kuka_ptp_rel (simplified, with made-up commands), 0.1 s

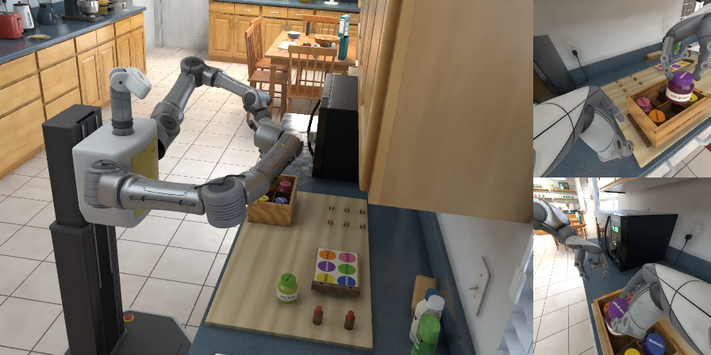R joints 92 39 -67 94 -73 49 -143, 499 158 187, -40 37 -84, 68 73 0, 21, tips 14 24 134, 17 74 135, 7 49 68, -11 46 60. L joints 55 112 -59 119 -57 38 -168, 480 327 139, -7 -41 -91, -99 17 0, 24, tips 14 -23 134, 16 -79 136, 7 -47 80, -11 -43 72. Torso joints 645. Base. Camera 706 -1369 907, -12 89 -45, 98 16 6

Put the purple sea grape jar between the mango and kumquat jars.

R: PTP_REL {A1 -0.62, A2 -0.10, A3 -0.32, A4 0.26, A5 -0.59, A6 -0.53, A7 -0.01}
R: GRIP(5.7)
L: PTP_REL {A1 0.02, A2 -0.03, A3 0.03, A4 -0.01, A5 -0.06, A6 0.04, A7 0.08}
